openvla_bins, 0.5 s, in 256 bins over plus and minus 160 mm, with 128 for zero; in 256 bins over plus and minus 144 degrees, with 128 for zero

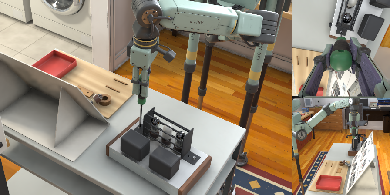R -9 -34 1288, -4 76 65, -36 60 -72, 31. Base. Camera 1037, 4 -76 -65

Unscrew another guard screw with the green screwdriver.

128 124 124 128 135 134 40 128 128 128
